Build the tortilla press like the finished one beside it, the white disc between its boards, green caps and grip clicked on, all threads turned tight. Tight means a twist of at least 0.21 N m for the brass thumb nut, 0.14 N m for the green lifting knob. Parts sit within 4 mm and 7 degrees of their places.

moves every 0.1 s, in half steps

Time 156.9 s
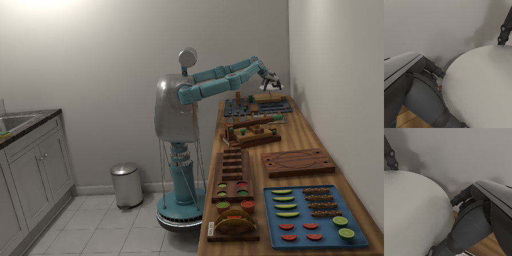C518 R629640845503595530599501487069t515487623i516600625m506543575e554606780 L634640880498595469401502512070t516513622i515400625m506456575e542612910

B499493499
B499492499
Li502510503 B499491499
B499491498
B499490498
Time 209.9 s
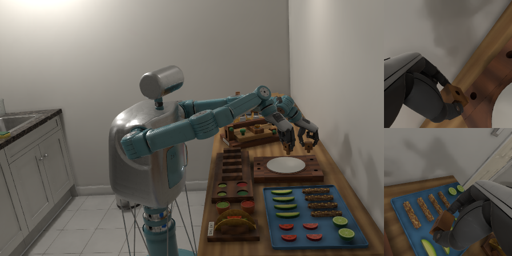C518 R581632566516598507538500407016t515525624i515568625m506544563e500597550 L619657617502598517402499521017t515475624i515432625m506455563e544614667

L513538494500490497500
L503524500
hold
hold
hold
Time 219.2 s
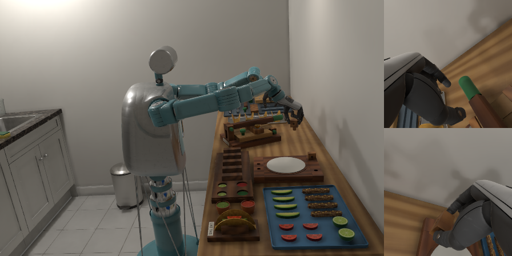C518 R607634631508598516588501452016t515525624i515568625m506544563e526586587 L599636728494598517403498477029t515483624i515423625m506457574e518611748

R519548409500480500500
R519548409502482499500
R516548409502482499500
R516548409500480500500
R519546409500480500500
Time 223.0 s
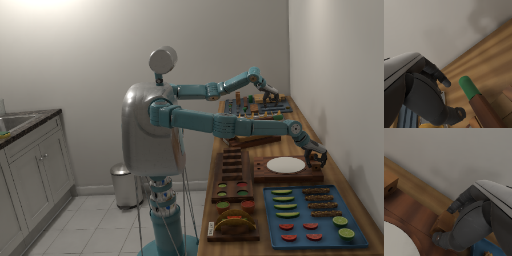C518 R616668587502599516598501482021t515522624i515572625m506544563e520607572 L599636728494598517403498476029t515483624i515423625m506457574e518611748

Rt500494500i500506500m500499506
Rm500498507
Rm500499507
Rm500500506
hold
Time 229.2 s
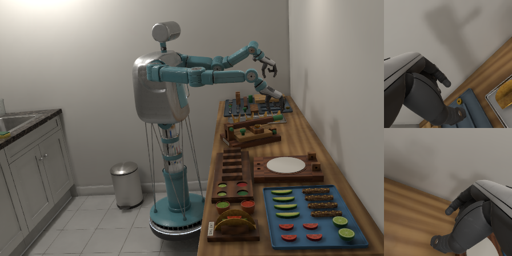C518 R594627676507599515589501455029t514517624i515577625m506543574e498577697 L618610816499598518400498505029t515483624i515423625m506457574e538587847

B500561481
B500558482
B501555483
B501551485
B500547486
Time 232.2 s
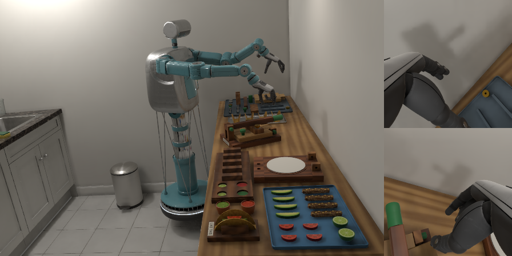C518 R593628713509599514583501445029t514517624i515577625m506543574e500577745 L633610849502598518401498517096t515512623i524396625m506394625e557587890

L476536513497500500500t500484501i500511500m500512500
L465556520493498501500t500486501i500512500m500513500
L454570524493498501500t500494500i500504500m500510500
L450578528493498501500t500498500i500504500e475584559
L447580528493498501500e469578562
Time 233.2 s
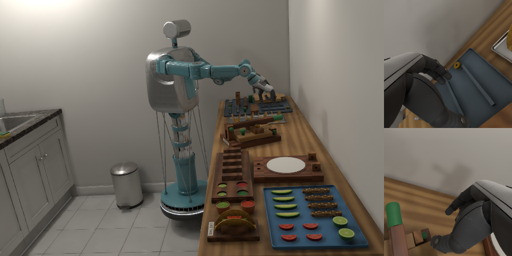C518 R593628713509599514583501445029t514517624i515577625m506543574e500577745 L609647861501600506401500514072t515497624i524410625m506409625e541624916

L448580529491498502500
L453578525493498501500
L460574521
L476560513497500500500
L491542505
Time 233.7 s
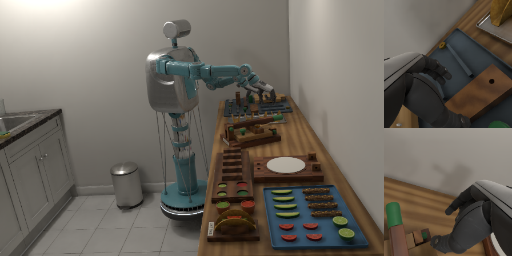C518 R593627713509599514583501445029t514517624i515577625m506543574e500577745 L598666867501600500401500513072t515497624i524410625m506409625e528634926

L498522501
hold
L500502500
hold
L500504500
L499518498
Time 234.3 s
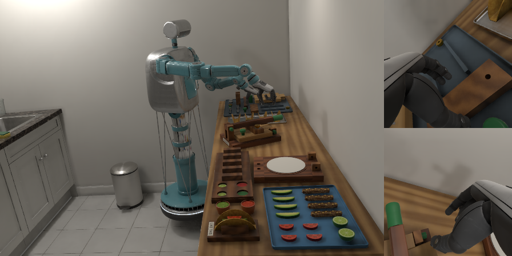C518 R593627713509599514583501445029t514517624i515577625m506543574e500577745 L598669867500600500401500513072t515497624i524410625m506409625e527634926

L497536497500500503500
L497540497
L500534500
L500520500
L500508500
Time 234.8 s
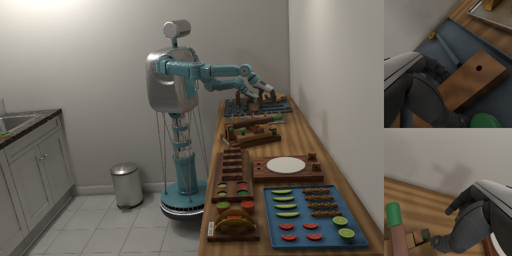C518 R593628713509599514583501445029t514517624i515577625m506543574e500577745 L597677867499600500401499513072t515497624i524410625m506409625e525636925

hold
hold
Lt500497500i500504500m500503500
Lt500494500i500506500m500505500
Li500506500
Lt500495500i500506500m500505500
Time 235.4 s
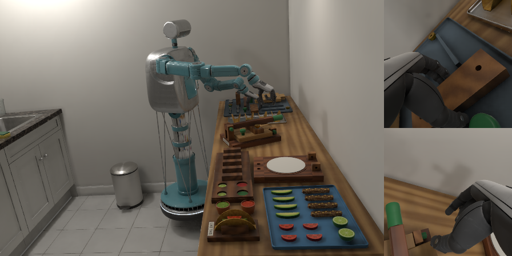C518 R593627713509599514583501445029t514517624i515577625m506543574e500577745 L597678867499600500401499513062t515492624i524416625m506413625e525636925

Lt500495500i500506500m500505500
Lt500495500i500505500m500505500
Lt500496500i500500501m501505500
Lt500501500i500498500m501505500
Lt500501500m500505500
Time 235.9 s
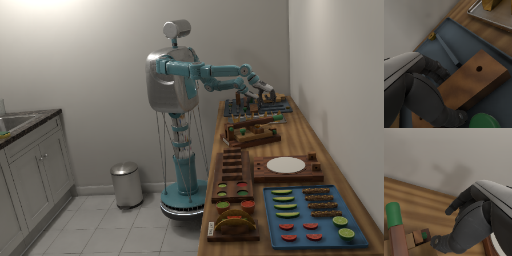C518 R593627713509599514583501445029t514517624i515577625m506543574e500577745 L597678867499600500401499513055t515489624i524418626m507420625e525636925

Lt500495500i500503500m500502500
Lt501483498i499509499m499505498
Lt502473496i499513499m500509498
Lt502473495i499512498m500512497
Lt501472495i499514498m500514497
hold
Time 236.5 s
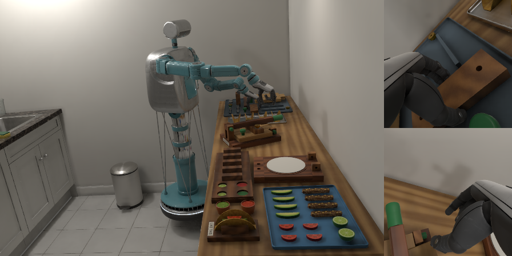C518 R593627713509599514583501445029t514517624i515577625m506543574e500577745 L597678867499600500401499513050t516486624i524421625m507421625e525636925

hold
Lt502473494
L500496500
L500478500
L504456505
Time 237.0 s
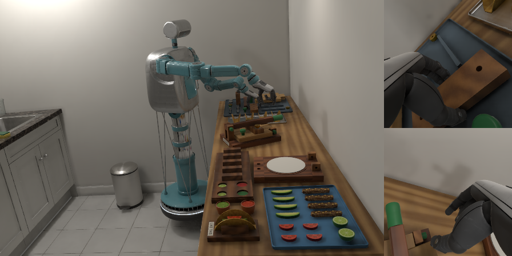C518 R593628713509599514583501445029t514517624i515577625m506543574e500577745 L598675867499600500401499513050t515486624i524421625m507420625e525636925

L517440522
L533430543e531472529
L543426555e535466533
L547428560e533464532
L551438567
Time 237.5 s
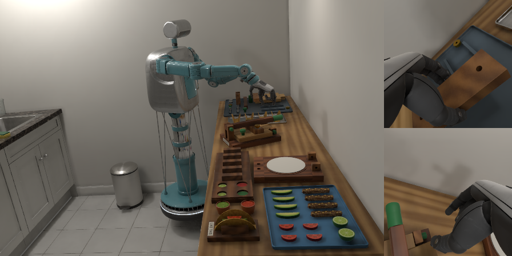C518 R593627713509599514583501445029t514517624i515577625m506543574e500577745 L607657880499600500401499513050t515486624i524421625m507420625e532629932

L556450573
L560470580
L563488583500498500500
L564498585
L565498584
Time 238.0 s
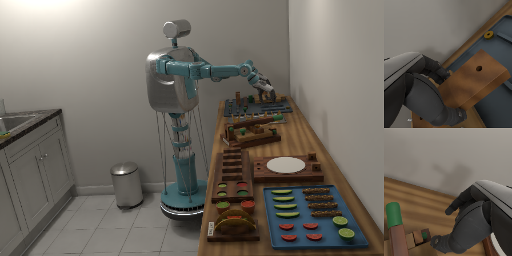C518 R593628713509599514583501445029t514517624i515577625m506543574e500577745 L624652901498600500401499512050t515486624i524421625m507420625e538620939

L565498586
L564498585
L560500580
L553506570
L534520545
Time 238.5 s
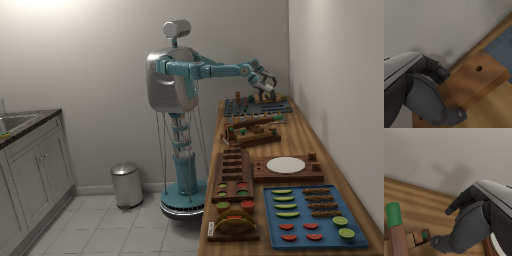C518 R593627713509599514583501445029t514517624i515577625m506543574e500577745 L640653922499600500401499512050t515486624i524421625m507420625e545611940

L513530518
L501522502
hold
hold
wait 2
L500504500
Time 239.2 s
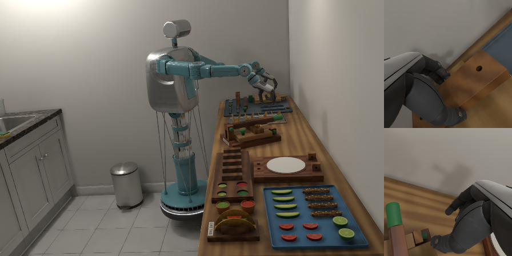C518 R593628713509599514583501445029t514517624i515577625m506543574e500577745 L640657923499600500401499512050t515486624i524421625m507420625e546611938

L500508500501500502500
L502512499
L502510499
hold
hold
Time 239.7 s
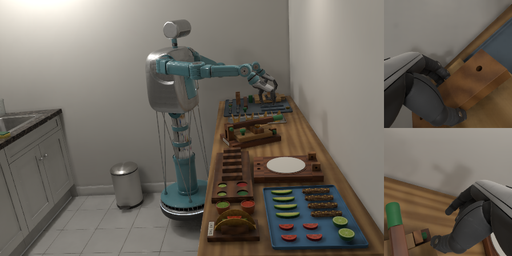C518 R593628713509599514583501445029t514517624i515577625m506543574e500577745 L640659923498600501401498512050t515486624i524421625m507420625e546611937

hold
L500516500
L500534500
L499540498
L500534500
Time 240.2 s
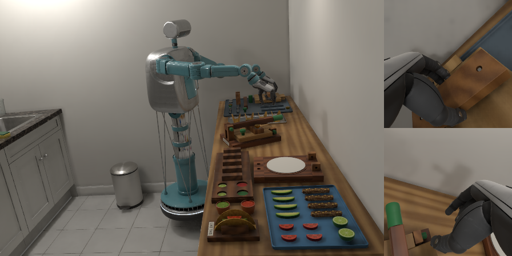C518 R593628713509599514583501445029t514517624i515577625m506543574e500577745 L640665923498600500401498512050t515486624i524421625m507420625e546612936

L500520500
L500506500
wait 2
Lt501486498i500507499m499507498
Lt499500500i500501500m500501500
Lt500501500i500499500m500499500
Lt500501500i500498500m500498500
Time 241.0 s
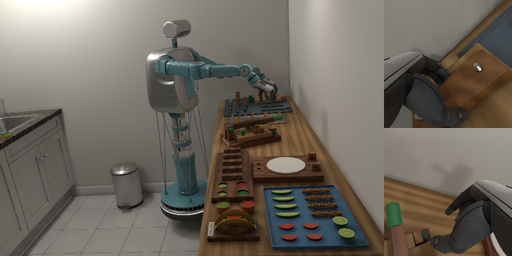C518 R593628713509599514583501445029t514517624i515577625m506543574e500577745 L640668923498600500401498512054t515488624i524420625m507419625e546613935

L500500500t500501500i500497500m500498500
Lt500502500i500497500m500497500
Lt500509500i500492500m500492500
Lt500507500i500494500m500494500
Lt500504500
hold
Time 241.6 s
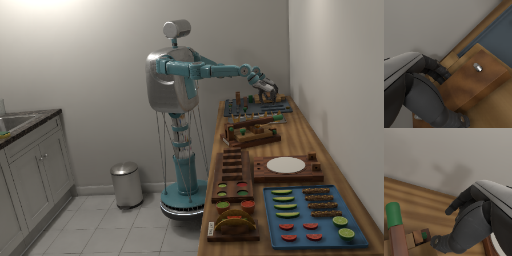C518 R593628713509599514583501445029t514517624i515577625m506543574e500577745 L640668923498600500401498512068t515495624i524412625m507412625e546613935

hold
hold
L500484500
L500466500
L498452501
L500446500
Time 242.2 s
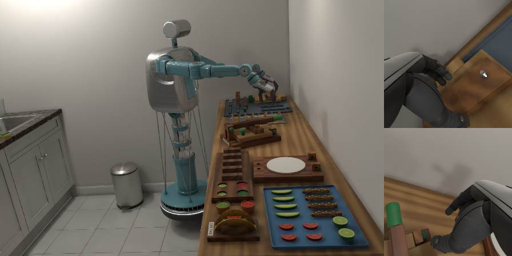C518 R593627713509599514583501445029t514517624i515577625m506543574e500577745 L640660923498600501401498512068t515495624i524412625m507412625e546612937

L500452500
L500466500
L500482500
hold
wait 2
Li499499500m500501500
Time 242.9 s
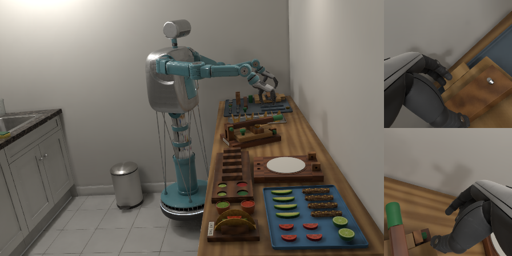C518 R593628713509599514583501445029t514517624i515577625m506543574e500577745 L640654923498600500401498512068t515495624i524412625m507412625e546610938

Lt500504500i498495500m499513496
Lt500510500i495489500m498534480
Lt500515499i493485499m499540462
Lt500513498i493488498m501530459
hold
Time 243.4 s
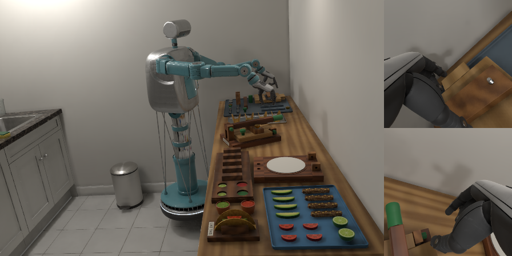C518 R593627713509599514583501445029t514517624i515577625m506543574e500577745 L640654923498600501401498512070t515510623i516395624m506455585e546610938

Lm501504488
Lm500501493
Lm500500495
hold
hold
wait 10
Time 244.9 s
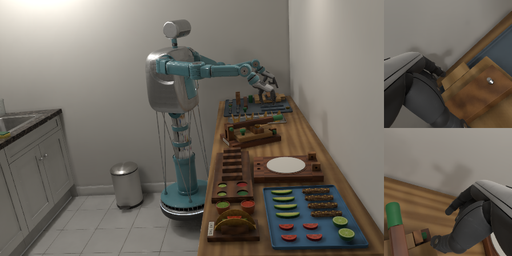C518 R593627713509599514583501445029t514517624i515577625m506543574e500577745 L640654923498600501401498512071t515512623i515394624m506456575e546610938

Le502508485
Le502516472
Le501520467
Le504518468
Le504514468
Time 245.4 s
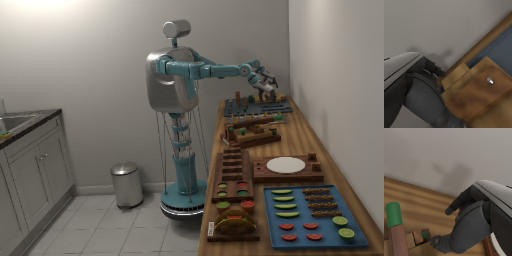C518 R593628713509599514583501445029t514517624i515577625m506543574e500577745 L640654923498600500401498512071t515512623i515394624m506456575e546614932

hold
hold
Le502502493
hold
hold
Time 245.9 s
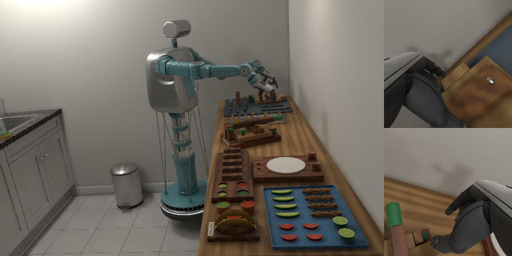C518 R593627713509599514583501445029t514517624i515577625m506543574e500577745 L640654923498600500401498512071t515512623i515394624m506456575e546615929

hold
hold
L497500503t500499501i500504501
L480504507500494500500t500488502i500511502
L456510517500486500500t500484501i500516500
L433516527500478500500t500485499i500514496
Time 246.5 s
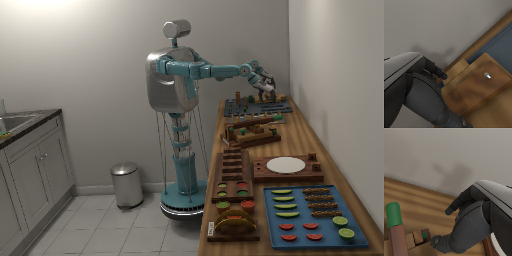C518 R593628713509599514583501445029t514517624i515577625m506543574e500577745 L636655924498600501400498508056t515502625i515405625m506456575e542620931

L416518534500472500500t500490494i500511490
L407520539500468500500t500490487i501511483
L402520540500466500500t501490484i501509486
L401522539498466501500t500495490i500503492
L401522539500466503500t500495493i500502498
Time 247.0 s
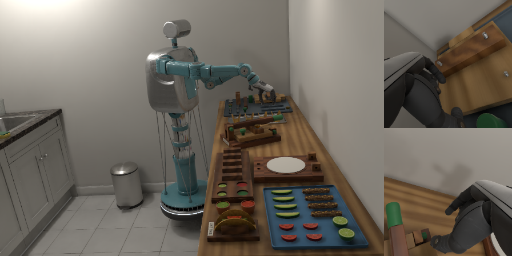C518 R593627713509599514583501445029t514517624i515577625m506543574e500577745 L612660934499600500402499479031t516486609i516423608m506456575e520635938

L402522540501466502500t500496498i500503499m500500499
L401522539500466500500t500498498i500501500
L401522539500466500500t500497499i500504499
L401524539501466502500t500500499i500499500
L404524539501466502500
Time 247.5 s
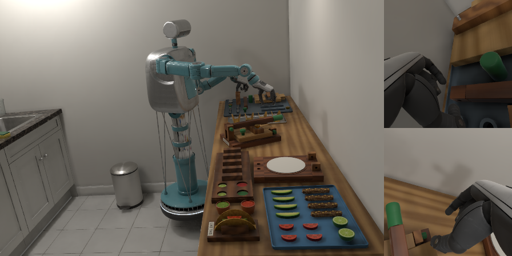C518 R593627713509599514583501445029t514517624i515577625m506543574e500577745 L585665945500600500413500450026t516482606i516426607m506456574e496642938

L404524539501468502500
L407524536500468500500
L419526531500472500500e423494503
L449532521501482502500e448490514
L480536510
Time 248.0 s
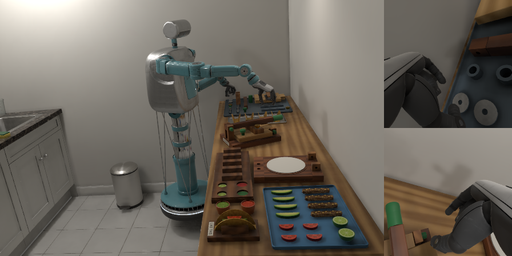C518 R593627713509599514583501445029t514517624i515577625m506543574e500577745 L564672954500600500429500430027t516482606i516424607m506456574e475643937

L496526501
hold
hold
hold
L502512499497498500500e498496513
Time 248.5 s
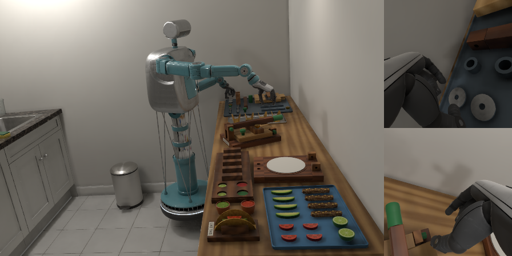C518 R593627713509599514583501445029t514517624i515577625m506543574e500577745 L563676954500600500429500429027t516482606i516424607m506456574e474643937

L502526499e496492522
L500530500e493494514
L500524500e494498502
L499514498
hold
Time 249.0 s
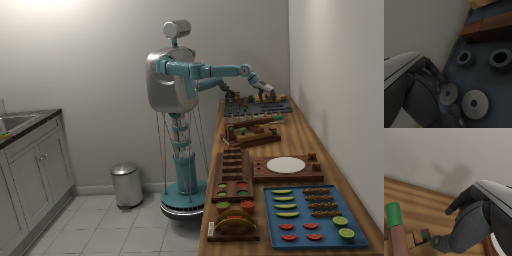C518 R593627713509599514583501445029t514517624i515577625m506543574e500577745 L563681954500600499430499429027t516482606i516424607m506456574e473642939

hold
hold
Lt501495500i501505501
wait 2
Li500505500
Lt500499500i500505500
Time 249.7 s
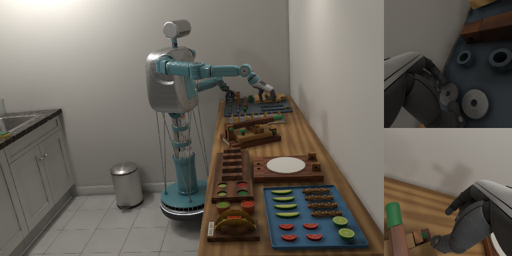C518 R593628713509599514583501445029t514517624i515577625m506543574e500577745 L563681954500600499430499429020t517478606i517429608m506456574e473642939

Lt500499500i500505500
Lt500501500i500501500
Lt500498499i500502498m500500499
Lt500497499m500500497
Lt501496499i501504499
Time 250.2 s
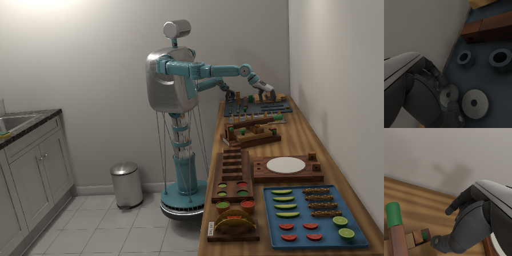C518 R593627713509599514583501445029t514517624i515577625m506543574e500577745 L563681954500600499430499429017t517477606i517432607m506456573e473642939

Lm500500497
Lt500497499m500500497
Lm500500497
Lm500500497
hold
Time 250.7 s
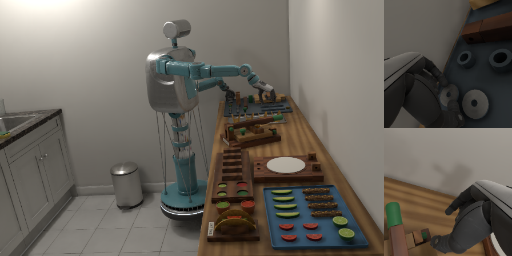C518 R593628713509599514583501445029t514517624i515577625m506543574e500577745 L563681954500600499430499429017t517476607i518432608m506456568e473642939

L501498502m500500497
L501490502
L502488499
hold
L500498500
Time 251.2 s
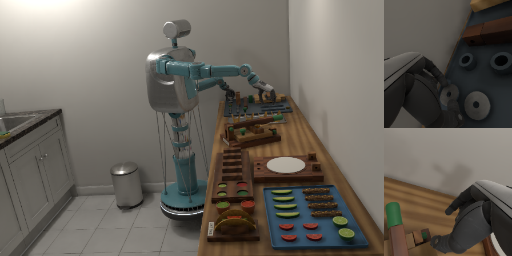C518 R593627713509599514583501445029t514517624i515577625m506543574e500577745 L563679954500600499430499429016t517476607i518432608m506456565e473642939

hold
hold
L510482499
L526466496500502500500
L556466491500506500500
L585474484500508500500
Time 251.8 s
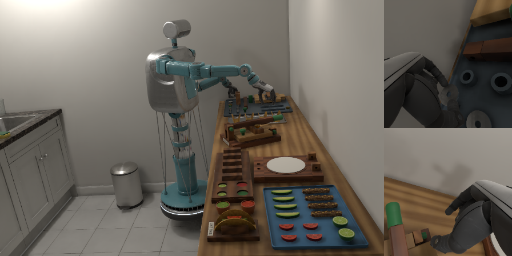C518 R593627713509599514583501445029t514517624i515577625m506543574e500577745 L572674952500600499428499431016t517476607i518432608m506456565e480642941

L599476482500510500500
L603474481500510500500
L603474481500510500500
L603474481500510500500
L603476481499510498500e595470494
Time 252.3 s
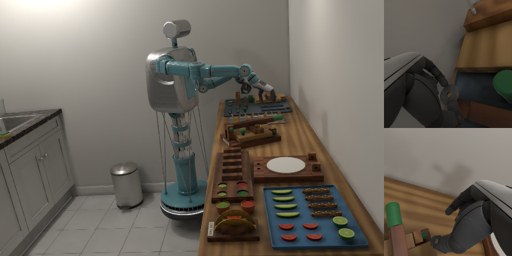C518 R593627713509599514583501445029t514517624i515577625m506543574e500577745 L599667947499600499422499438016t517476607i518432608m506456565e508639939

L603476481499510498500e593464491
L602474483499510498500
L603474481500510500500
L605474483502510499500
L603476481500510497500
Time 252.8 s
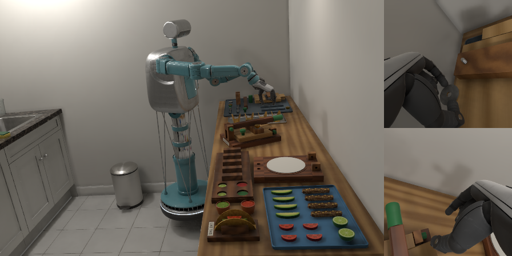C518 R593628713509599514583501445029t514517624i515577625m506543574e500577745 L627660942498600499416498445016t517476607i518432608m506456565e533627934

L598480481499510498500
L589486483499510498500
L559506488
L525526492
L505526496
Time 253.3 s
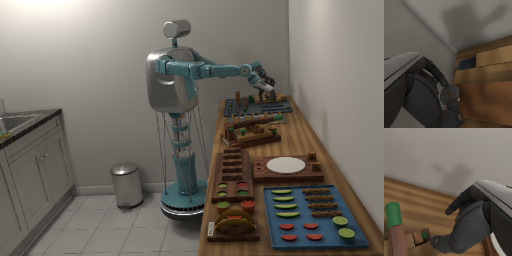C518 R593628713509599514583501445029t514517624i515577625m506543574e500577745 L642661939498600499414498450016t517476607i518432608m506456565e549612927

hold
hold
hold
L500500500499500496500
L498502501495500491500
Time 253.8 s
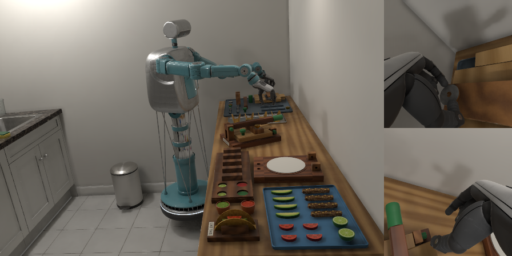C518 R593628713509599514583501445029t514517624i515577625m506543574e500577745 L643662939501600498414500450016t517476607i518432608m506456565e548613927

L500502503492500491500
L500502503493500492500
L500500500495500491500
L500502500495500491500
L500502500
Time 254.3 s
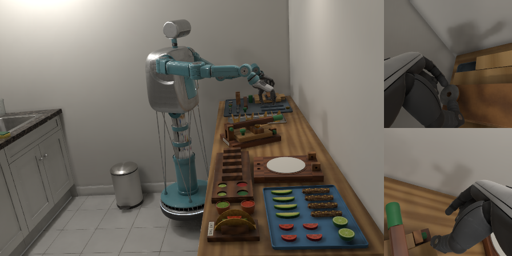C518 R593627713509599514583501445029t514517624i515577625m506543574e500577745 L643662939509599492414504450016t517476607i518432608m506456565e545617929

hold
L500508500
L500516500
L499520498
L500520500
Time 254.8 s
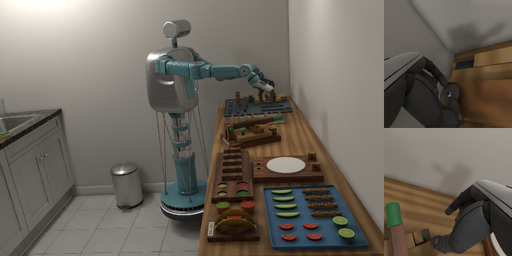C518 R593627713509599514583501445029t514517624i515577625m506543574e500577745 L643666939509599492414504450016t517476607i518432608m506456565e544618929

hold
L500504500
hold
hold
Lt500499499i500502499
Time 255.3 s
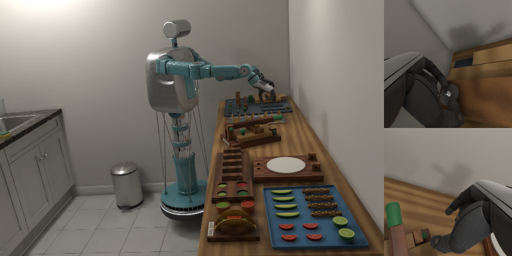C518 R593627713509599514583501445029t514517624i515577625m506543574e500577745 L643667939509599492414504449016t517476607i518432608m506456565e544618929

Lt500499500i500501500
Lt500501500i500499500
Lt500502500i500498500
Lt500503500i500497500
Lt499506500i499493500m500500503
